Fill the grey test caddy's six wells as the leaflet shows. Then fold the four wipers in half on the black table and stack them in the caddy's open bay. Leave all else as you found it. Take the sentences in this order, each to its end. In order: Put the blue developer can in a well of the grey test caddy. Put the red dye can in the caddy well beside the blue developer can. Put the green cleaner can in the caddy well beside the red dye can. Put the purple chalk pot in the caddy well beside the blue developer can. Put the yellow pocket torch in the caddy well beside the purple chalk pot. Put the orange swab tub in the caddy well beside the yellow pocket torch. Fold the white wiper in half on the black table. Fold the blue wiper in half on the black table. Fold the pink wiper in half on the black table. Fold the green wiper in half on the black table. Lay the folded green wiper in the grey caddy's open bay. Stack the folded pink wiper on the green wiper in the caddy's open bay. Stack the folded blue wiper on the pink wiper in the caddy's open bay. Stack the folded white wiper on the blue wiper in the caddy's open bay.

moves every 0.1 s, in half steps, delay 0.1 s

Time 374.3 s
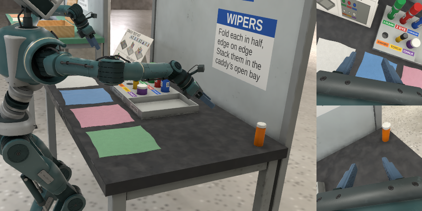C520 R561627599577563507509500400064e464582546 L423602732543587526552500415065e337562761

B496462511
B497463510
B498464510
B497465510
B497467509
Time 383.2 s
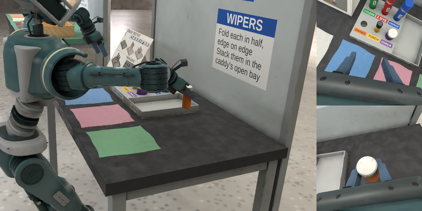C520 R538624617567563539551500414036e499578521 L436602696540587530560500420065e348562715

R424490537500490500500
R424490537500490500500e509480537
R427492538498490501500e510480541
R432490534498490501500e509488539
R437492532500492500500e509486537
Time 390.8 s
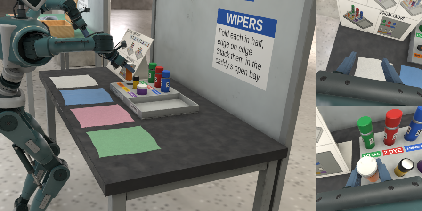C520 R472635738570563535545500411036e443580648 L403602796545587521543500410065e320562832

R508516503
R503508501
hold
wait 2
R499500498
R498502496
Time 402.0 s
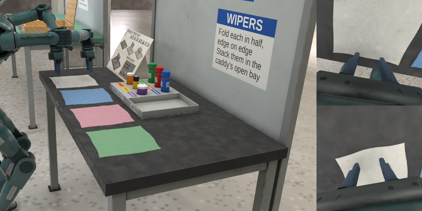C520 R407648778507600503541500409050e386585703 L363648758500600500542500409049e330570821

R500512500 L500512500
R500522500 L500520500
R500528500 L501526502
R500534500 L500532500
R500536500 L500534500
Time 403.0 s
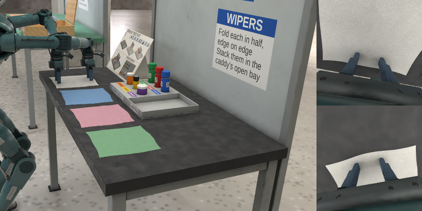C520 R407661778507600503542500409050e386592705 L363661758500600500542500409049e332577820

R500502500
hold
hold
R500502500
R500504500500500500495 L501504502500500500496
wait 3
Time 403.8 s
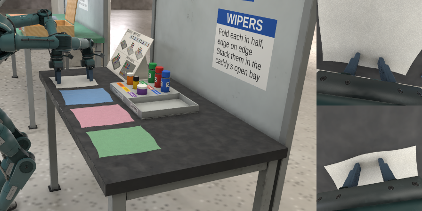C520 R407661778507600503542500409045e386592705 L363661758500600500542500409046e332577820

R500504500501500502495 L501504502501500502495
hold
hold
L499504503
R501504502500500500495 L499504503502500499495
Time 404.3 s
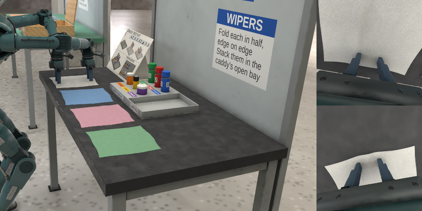C520 R407661778506600503542500409041e386592705 L363661758500600499541500409041e332577820

hold
R499504503
R499504503500500500496 L499504503500500500495
hold
R500504500
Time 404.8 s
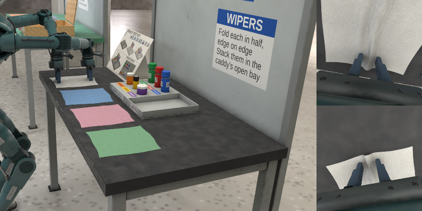C520 R407661778507600502542499409032e386592705 L363661758500600499541499409032e332577821

R500504500501500502495 L499504503501500502495
hold
L500504500
hold
hold
R500504500502500499495 L500504500500500500496
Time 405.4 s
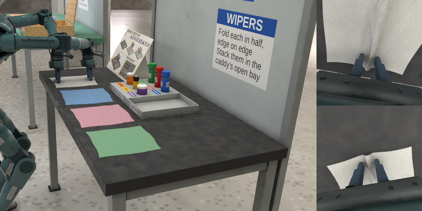C520 R407661778506600503542500409027e386592705 L363661758500600500541500409027e332577820

hold
R501504502500500500500
hold
R500504500500500500495 L499504503500500500495
hold
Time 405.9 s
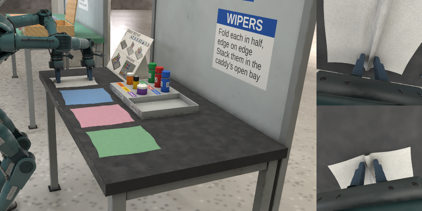C520 R407661778506600503542500409018e386592705 L363661758500600499541499409019e332577821

hold
hold
R501504502500500500496 L498504501503500501495
hold
hold
hold
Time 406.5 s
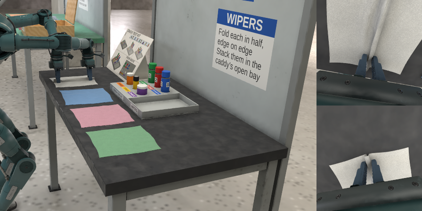C520 R407661778507600503542500409014e386592705 L363661758500600500541500409014e332577820

R500504500500500500493 L501504502500500500493
R500504500500500500493 L501504502500500500493
hold
L498504501501500502495
hold
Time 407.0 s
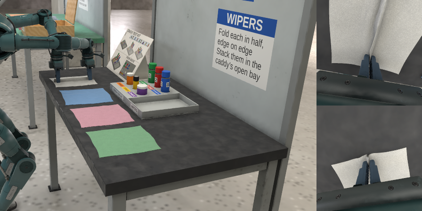C520 R406661778507600503542500409006e386592705 L363661758500600500542500409002e332577820

hold
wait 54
R502498499 L500498500
R502492499 L500492500e498490501
R502480499500500500495 L500480500e496484502
R499468498 L498468501e494482502
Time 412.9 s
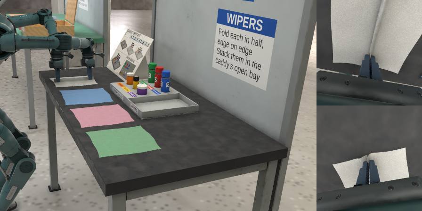C520 R407659778507600503542500409003e386591705 L363659758500600500541501409002e332575820

R500462500 L498462501e491478506
R499460503 L498462501e490474506
R497462503 L497462503
R496464506 L496464506
R496464510 L496464510
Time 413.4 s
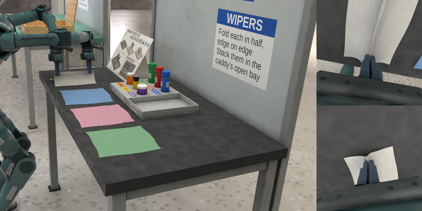C520 R406649778507600503542500409002e386585704 L363648759500600500541501409002e329569822

R493464514 L494464513
R492464516 L493466516
R492466516 L492468518
R490468519 L490466519
R490468519 L490466519
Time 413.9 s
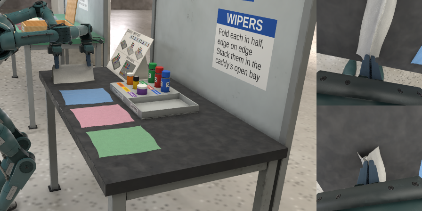C520 R404639783507600503542500409002e384581708 L361639763500600500542500409002e324565826

R490468519 L492468516
R493472516 L493472516
R494478513 L494480513
R497486508 L497486510
hold
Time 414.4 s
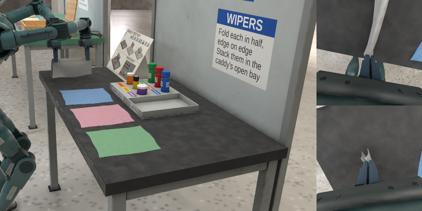C520 R403633787507600503542500409002e381578712 L359632767500600500541500409002e320562829

L500498500
R500500500
hold
hold
hold
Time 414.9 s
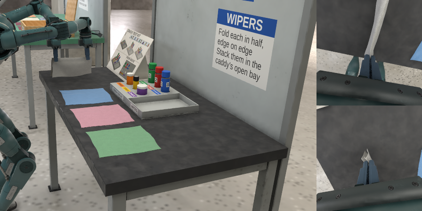C520 R403633787507600503542500409002e381578712 L359632767500600500542501409002e320562829

hold
hold
hold
hold
hold
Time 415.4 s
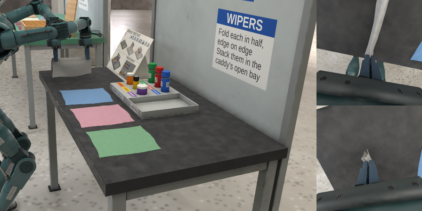C520 R403633787507600503542500409002e381578712 L359632767500600500542501409002e320562829

hold
hold
hold
hold
hold
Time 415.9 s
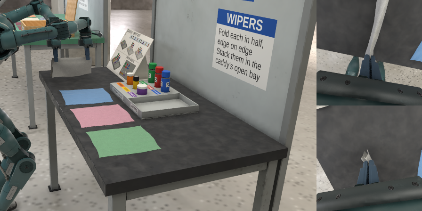C520 R403633787507600503542500409002e381578712 L359632767500600500541501409002e320562829

R501504497 L501504497
R504508494 L501508493
R506514489 L506514487
R508520484 L508520484
R510524481 L510522483
R510524481 L510524481
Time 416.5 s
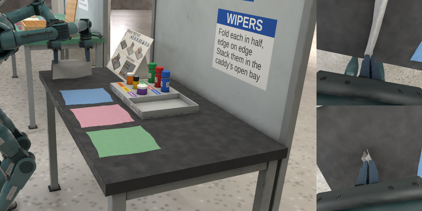C520 R404635785507600503542500409002e383579710 L360635765500600501542501409002e322563827

R511522478 L509524479
R510522477 L510522477499500498500e518506482
R512520476 L512520476e520506479
R512520476 L510520477e518504480
R512520476 L512520476
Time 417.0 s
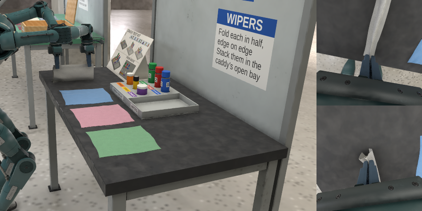C520 R407642778507600503542500409002e387582703 L363641758500600500542500409002e329566821

R512520476 L512518476
R512518476 L512518476
R512520476 L512520476
R511522478 L510522477
R511522478 L511522478
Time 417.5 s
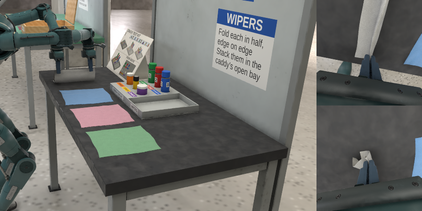C520 R410648771507600503542500409002e389585697 L366647752500600500542500409002e334569815

R511522478 L509524479
R511524478 L509524479
R510524481 L511524478
R511524480 L511524478
R511522478 L510522477
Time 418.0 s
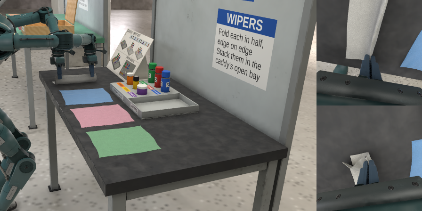C520 R412654766506600503542500409002e391588692 L369653746500600500542500409002e338574809

R510520477 L510520477
R512516476 L510516477
R511514478 L509512479
R508510484 L508510484
R506506489 L504506490
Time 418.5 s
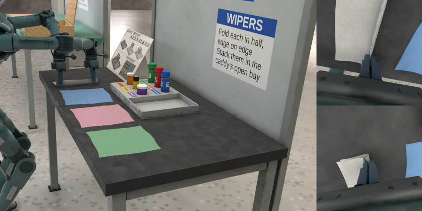C520 R415659760506600503542500409002e392590687 L372658740500600500542500409002e341577803

L502502495
hold
hold
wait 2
R500500500500500500540 L500500500500500500540
R500500500500500500540 L500500500500500500540
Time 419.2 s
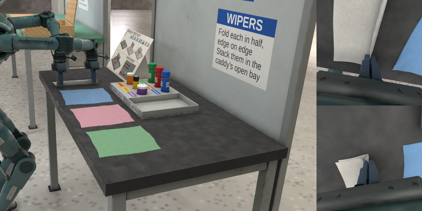C520 R416659759506600503542500409002e392590686 L372658739500600500542500409002e341577802

R500500500500500500540 L500500500500500500540
R500500500500500500535 L500500500500500500537
hold
hold
hold
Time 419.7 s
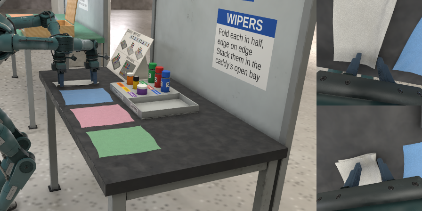C520 R416659759506600503542500409050e392590686 L372658739500600500542500409049e341577802

hold
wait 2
R500492500 L500494500
R500484500 L500484500
R500472500 L500472500
R500464500 L500464500
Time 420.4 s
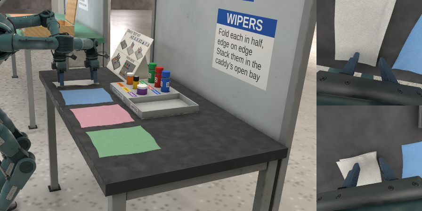C520 R416656759506600503542500409050e392588686 L372655739500600500542500409050e341576803

R500458500 L500458500
R500460500 L500460500
R500470500 L499468498
R500480500 L500480500
R500490500 L500490500
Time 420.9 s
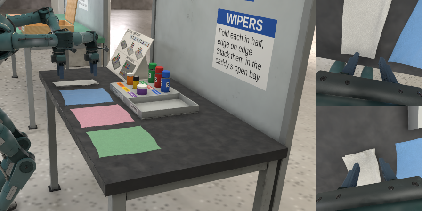C520 R416647758506600503542500409050e392584685 L372646739500600500541500409050e339571804

hold
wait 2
B500499500
B500496500
B500491500
R499500498 B501486501
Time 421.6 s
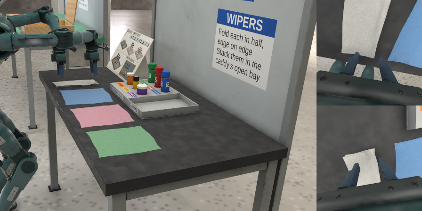C520 R416646758507600503542500409050e393584684 L373646738500600500542500409050e340571802

B501482501
B500478501
B500474501
B501471501
B501468501
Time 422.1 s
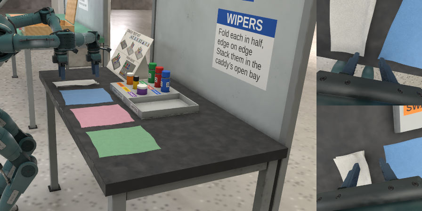C520 R420646749507600503542500409050e397583676 L377646729500600500542500409050e344571794

B501466501
B501464501
B501463502
B500463502
B500463502
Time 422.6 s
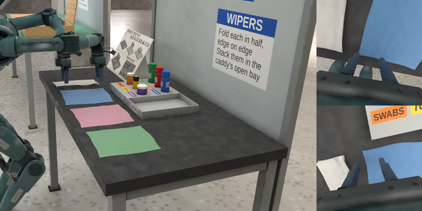C520 R429646731506600503543500410050e407583656 L386646711500600500542500409050e353571774

B501463501
B501464501
B501466501
B501469501
B500471501
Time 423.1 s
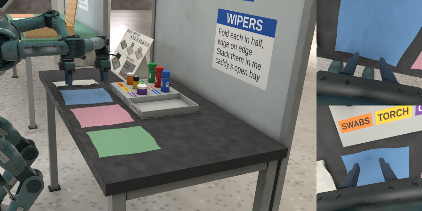C520 R437646714506600503543500410050e415583639 L394646694500600500543500410050e361571757

B500474501
B500478501
B501483501
B501487501
B500491500
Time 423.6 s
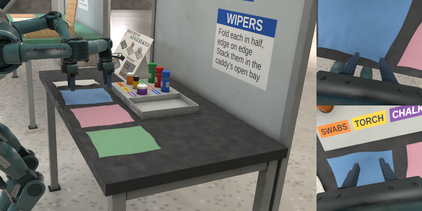C520 R443646704506600503544500410050e420583630 L399646683500600500543500410050e366571747

hold
hold
hold
hold
hold
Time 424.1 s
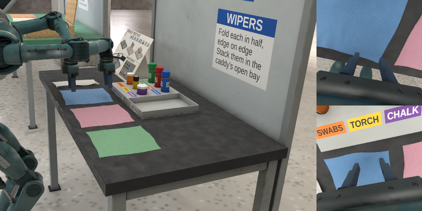C520 R443646702506600503543500410050e421583629 L400646682500600500543500410050e366571746

hold
hold
R497502503 L498502505
R493506509500502500500 L494506511500502500500
R490512517500504500500 L487510520500504500500
R485516521500506500500 L483514528500506500500
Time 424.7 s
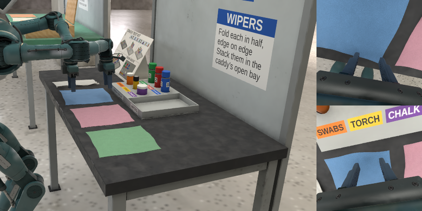C520 R442647704506600503543500410050e420584630 L399647684500600500542500409050e365571749

R482518525500508500500 L480518532500506500500
R481518527500508500500 L479518534500506500500
R483520526500506500500 L478518537498506501500
R482522525500506500500 L479520534498506501500
R487526520500506500500 L483524528501506502500
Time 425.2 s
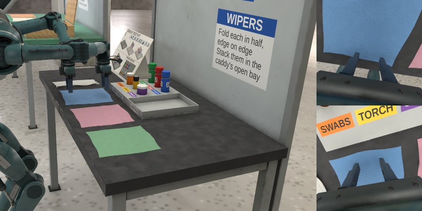C520 R437652710507600502537500407050e419587637 L394651693500600499537499407050e361573758

R493530514 L487528522
R496532506 L494532513500502500500
R498532501 L498534505
R500524500 L498528501
R501516502 L499518498
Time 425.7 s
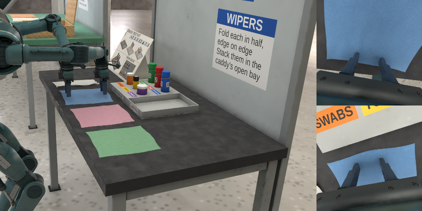C520 R436660713507600502535500406050e418591640 L391659697500600500534500406050e360577760

R500508500 L500510500
hold
hold
R500504500500500500496 L500504500500500500495
hold
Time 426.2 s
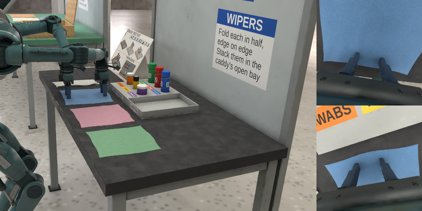C520 R436661713507600502535500406050e418591640 L391661697500600499534499406050e360578760

hold
L501504502
R498504501500500500495 L501504502500500500496
hold
hold
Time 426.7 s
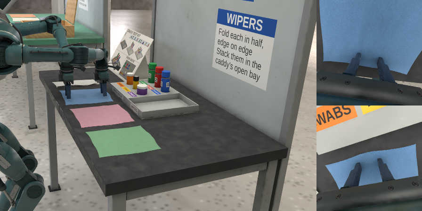C520 R436661713507600502535500406042e418591640 L391661697500600499534499406042e360578760

hold
R500504500501500502496 L500504500502500499495
hold
hold
hold
R500504500500500500496 L501504502501500502496
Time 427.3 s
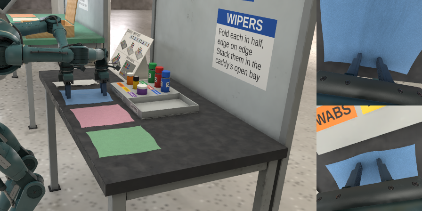C520 R436661713507600503535500406038e418592640 L391661696501600500534500406037e360578760

hold
hold
hold
R498504501500500500495 L499504503500500500496
hold
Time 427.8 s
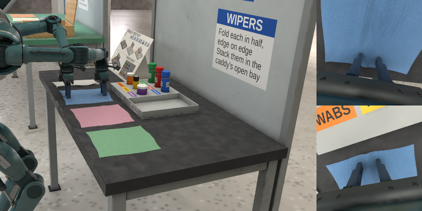C520 R436661713507600502534500406030e418591640 L391661696500600499534499406030e360578760

hold
hold
R500504500500500500496 L501504502501500502496
hold
hold
L501504502502500499500
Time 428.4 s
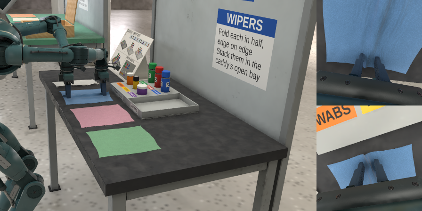C520 R436661713507600502534500406026e418591640 L391661696499600499534500406026e360578760

R500504500501498502496 L499504503502500499495
hold
R500504500500500500500
hold
R500504500500500500495 L501504502500500500496
hold
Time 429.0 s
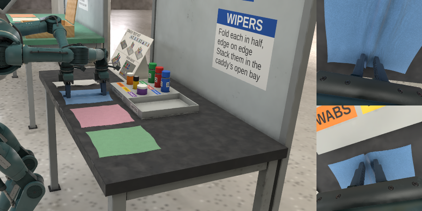C520 R436661713507600502535500406019e418591640 L391661697500600500534500406019e360578760

hold
hold
R500504500500500500496 L500504500500500500495
hold
hold
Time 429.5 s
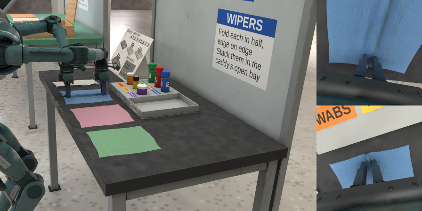C520 R436661713507600502535500406014e418591640 L391661697500600499534499406014e360578760

hold
R500504500500500500493 L500504500501500502493
R500504500500500500493 L500504500501500502493
R500504500 L500504500
L499504498500500500495
hold
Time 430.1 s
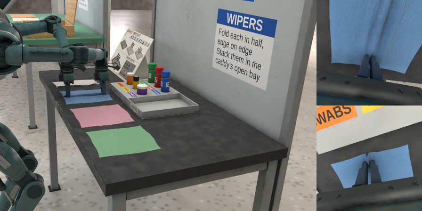C520 R436661713507600503535500406008e418591640 L391661697500600500535500406002e361578760

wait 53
R500498500 L499498498
R500490500 L499490498
R500476500 L500478500
R500466500 L500468500
R500460500 L500462500e493472503
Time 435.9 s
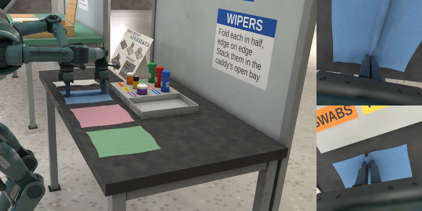C520 R435658713507600502535500406008e418589639 L391657697500600500534500406002e360576760

R499458503 L501460502
R498460505 L497460503
R495460509500498500500 L496462506500498500500
R493462514500496500500 L496462510500496500500
R492462516500496500500 L496462510500496500500
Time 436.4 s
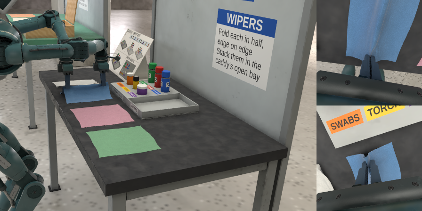C520 R435647715507600503536500407008e418584640 L391647698500600500535500406002e357569762

R490464519498496501500 L494462513500496500500
R489464522500496500500 L493464514500496500500
R489464522500496500500 L493464516500496500500
R489464522501496502500 L493464516501496502500
R490466519500496500500 L493466514501496502500
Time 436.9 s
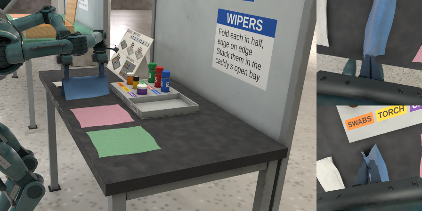C520 R432637720507600503539500408008e415579645 L389636701500600500539500408002e352564766

R492470518500496500500 L494468513500496500500
R494478513500496500500 L496476510500496500500
R495486509 L496486506
L499492503
R501498502
